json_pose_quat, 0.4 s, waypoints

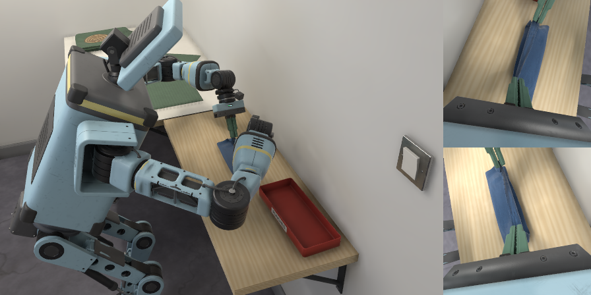R 507 -84 62, -1 53 -85, 99 -9 -6, 2. L 511 84 63, 0 -53 -85, -99 -10 6, 2. Base. Camera 119 -1259 936, 21 81 -55, 96 -28 -5
{"right": {"position": [0.507, -0.084, 0.062], "rotation": [0.206, -0.715, -0.643, -0.180], "gripper": 0.002}, "left": {"position": [0.511, 0.084, 0.063], "rotation": [0.206, 0.719, -0.637, 0.185], "gripper": 0.002}, "base": [0.000, 0.000, 0.000]}

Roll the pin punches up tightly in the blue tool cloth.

{"right": {"position": [0.528, -0.086, 0.054], "rotation": [0.216, -0.764, -0.585, -0.166]}, "left": {"position": [0.532, 0.086, 0.055], "rotation": [0.219, 0.767, -0.579, 0.170], "gripper": 0.004}}
